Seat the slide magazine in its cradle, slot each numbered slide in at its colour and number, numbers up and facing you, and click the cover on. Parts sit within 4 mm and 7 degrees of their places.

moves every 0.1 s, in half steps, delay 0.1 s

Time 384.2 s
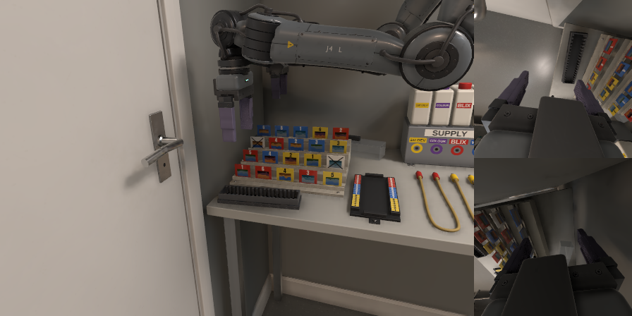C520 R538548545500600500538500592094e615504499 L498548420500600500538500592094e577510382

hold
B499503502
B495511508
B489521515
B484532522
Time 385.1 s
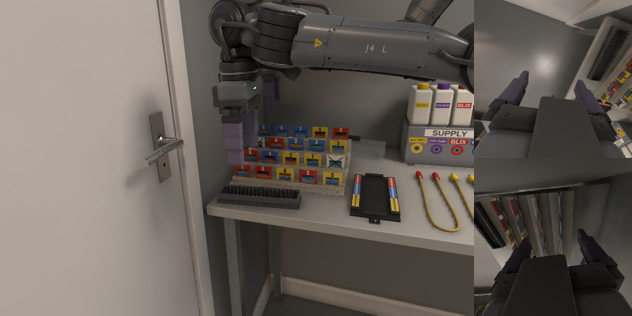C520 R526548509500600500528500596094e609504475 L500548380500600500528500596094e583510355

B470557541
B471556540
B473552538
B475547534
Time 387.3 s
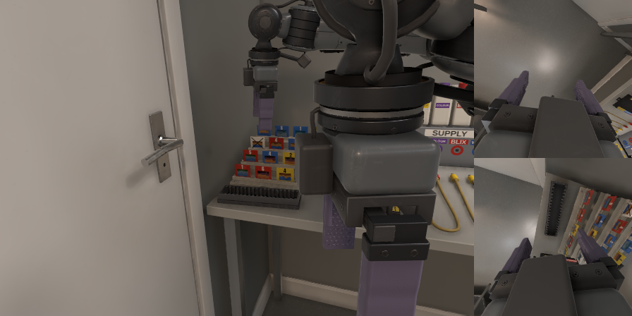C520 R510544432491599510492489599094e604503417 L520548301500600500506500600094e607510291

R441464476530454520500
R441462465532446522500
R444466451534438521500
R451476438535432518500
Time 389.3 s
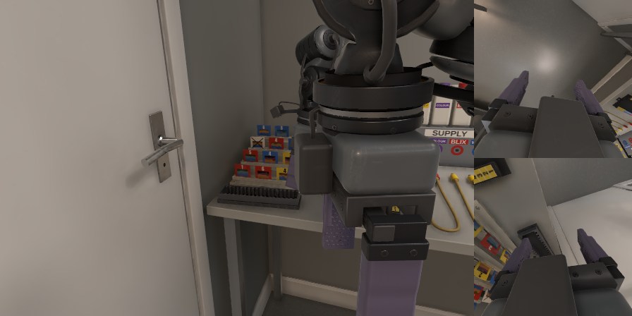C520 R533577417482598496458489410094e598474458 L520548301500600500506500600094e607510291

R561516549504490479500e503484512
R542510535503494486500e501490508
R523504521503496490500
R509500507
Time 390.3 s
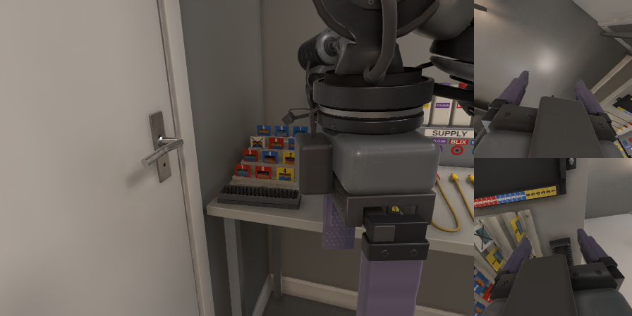C520 R548581429500600500466500406094e599470462 L520548301500600500506500600094e607510291

B513495502
B527490504
B541486505
B549483506
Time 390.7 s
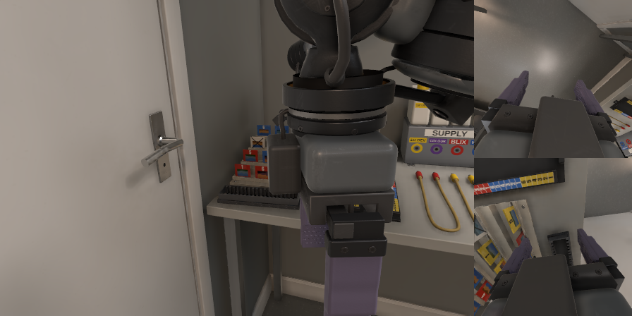C520 R540582432500600500467500406094e593470464 L512548303500600500505500600094e602510293

B551482507
B548483507
B539485506
B527490504
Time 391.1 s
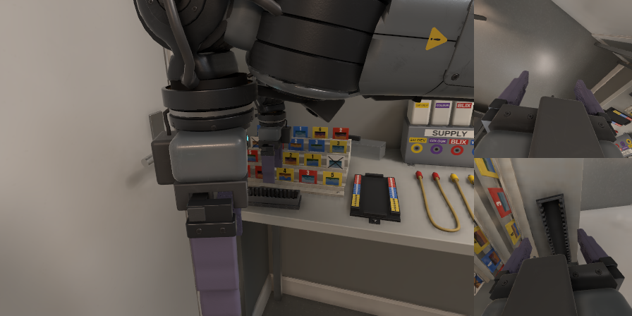C520 R516581438500600500469500405094e569470471 L491548309500600500503500600094e582510301

B512496502
hold
hold
hold
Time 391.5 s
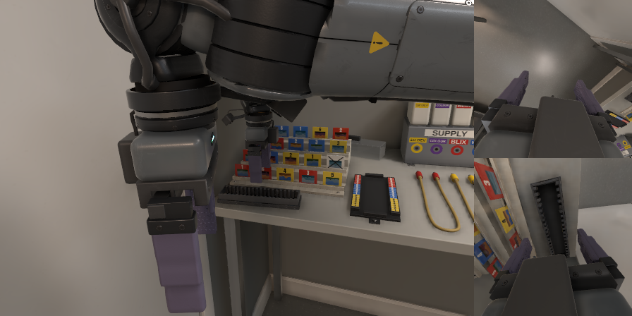C520 R511581439500600500470500405094e561470474 L487548310500600500503500600094e575510303

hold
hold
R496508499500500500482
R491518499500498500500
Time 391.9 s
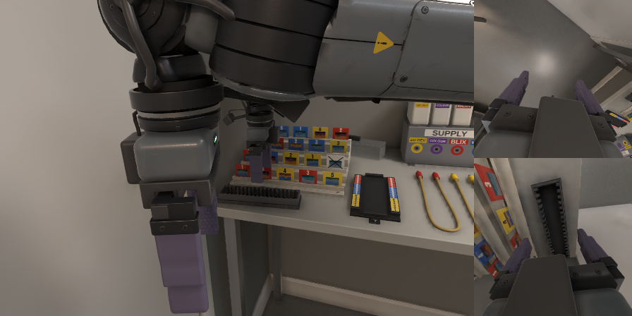C520 R511581440500600500470500405094e561470474 L487548310500600500503500600094e575510303

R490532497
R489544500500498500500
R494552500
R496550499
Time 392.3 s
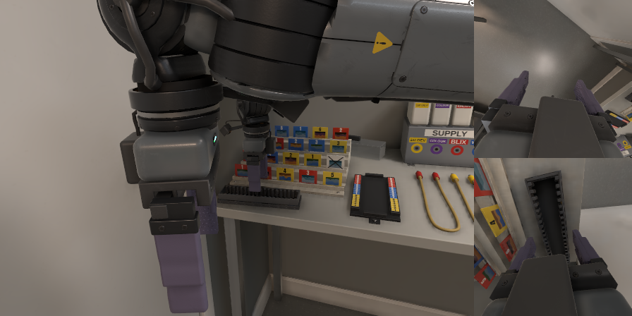C520 R509590439500600500471500404076e559473469 L487548310500600500503500600094e575510303

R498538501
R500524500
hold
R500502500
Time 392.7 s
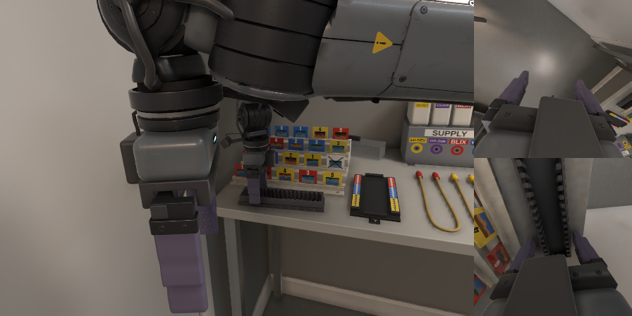C520 R508597439500600500471500404076e558478464 L487548310500600500503500600094e575510303

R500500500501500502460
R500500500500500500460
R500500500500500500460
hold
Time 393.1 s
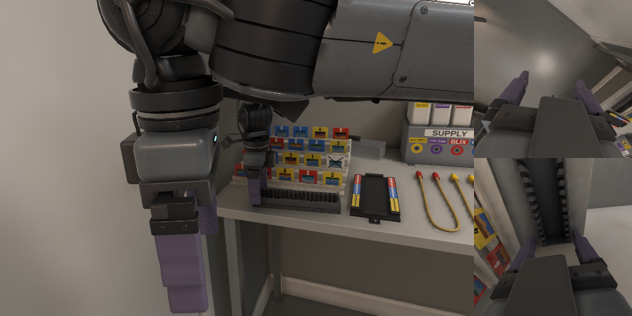C520 R508597439500600500471500404076e558478464 L487548310500600500503500600094e575510303

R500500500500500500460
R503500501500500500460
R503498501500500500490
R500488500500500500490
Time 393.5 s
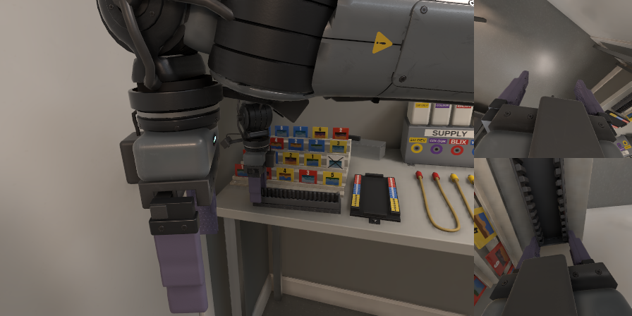C520 R508597439500600500471500404057e558478464 L487548310500600500503500600094e575510303

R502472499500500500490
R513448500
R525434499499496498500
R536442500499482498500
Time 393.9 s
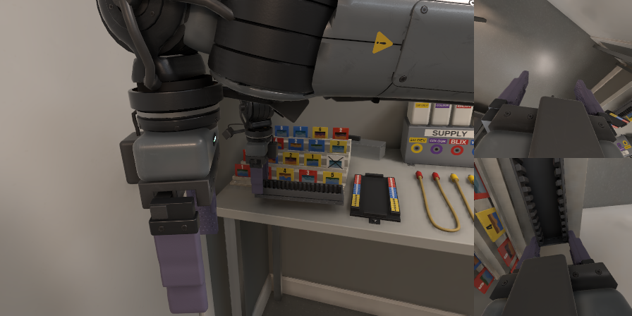C520 R510589439499600500471500404057e560475469 L487548310500600500503500600094e575510303

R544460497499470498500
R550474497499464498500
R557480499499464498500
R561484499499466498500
